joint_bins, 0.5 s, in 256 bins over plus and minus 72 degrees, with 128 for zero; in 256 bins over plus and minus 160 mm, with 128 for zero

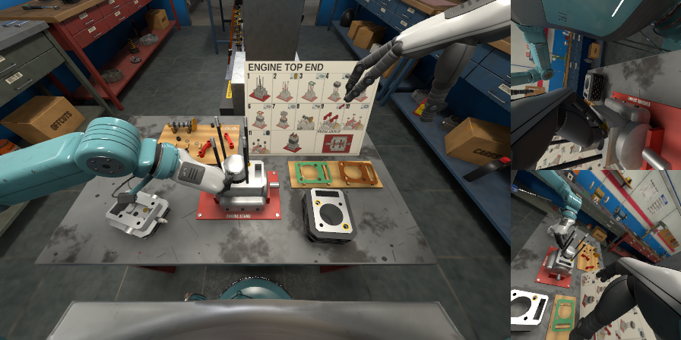R joints 82 50 -24 117 99 -103 4, 433 -218 327, 0 0 -100, 50 87 0, 96, tips 15 -12 123, 21 106 124, 4 106 125. L joints 70 55 -65 138 75 -53 -45, 400 80 136, 51 -21 -84, 37 93 -1, 1, tips 16 -35 124, 16 -56 125, 7 -45 63. Torso joints 212. Base. Head 0 55. Camera 181 0 494, 57 0 -82, 0 -100 0

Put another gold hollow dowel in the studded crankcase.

128 128 128 128 128 128 128 255 128 128 128 128 128 128 128 128 128 128 129 128 130 127 128 129 0 128 128 128 128 128 128 128 128 128 128 128 128 128 128 128
